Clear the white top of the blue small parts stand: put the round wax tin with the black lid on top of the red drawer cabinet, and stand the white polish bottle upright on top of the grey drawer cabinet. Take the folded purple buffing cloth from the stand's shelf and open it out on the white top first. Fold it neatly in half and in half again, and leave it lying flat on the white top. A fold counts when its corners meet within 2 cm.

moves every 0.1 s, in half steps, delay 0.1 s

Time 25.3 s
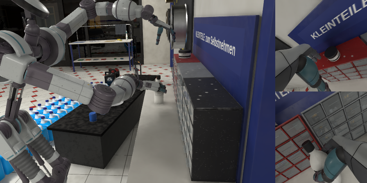C518 R534621635551550570581500442054t522511653i530583655m506588655e452589504 L550542679506599513403509476112t522509653i530376655m506376655e409477690

R498486498 L492504503498502500500
R499464494e509482489 L481510508498506500500
R497430490e516468482 L464520516498512500500
R495400487e523456477 L449524520496518500500
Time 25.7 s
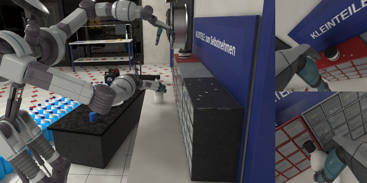C518 R534618634551550570581500442054t520511653i529583655m506588655e453586502 L548544680506599512403508479112t522508653i530376655m506376655e405480694

R492384485e523450477 L434532526494522501500
R492380483e523448477 L428534530494526501500
R496378483e522444481 L428536530494528501500
R496384479500502502500e531422479 L428542530494528501500
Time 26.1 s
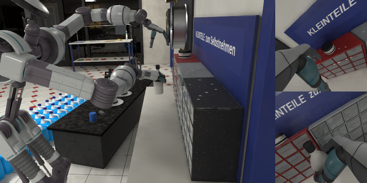C518 R533593630551550570581500442054t520511653i529583655m506588655e458576497 L534551686508599507400508497112t522509653i530376655m506376655e391495707

R499384474500506500500t505531496i500479494m501488496e533406480 L430542528494526501500
R502380466500510500500e526412485 L428542528496526502500
R502388462500514500500e517434490 L429544524496526502500
R505392458500518500500e512444497 L433548520496526502500
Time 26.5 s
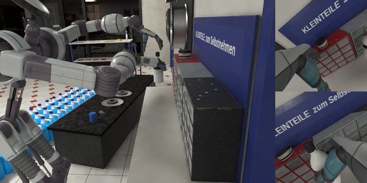C518 R533573625554550568578500438054t521511653i529583655m506588655e463560494 L522558691509600503401509513112t522509653i530376655m506376655e378522716

R510398453500522500500e510446501 L436556516496526502500
R514396447500526502500e510438503 L440558515496526502500
R519402440500530502500e510428501 L438564511496526503500e473628487
R524406434500530500500e510430501 L441564507498526504500
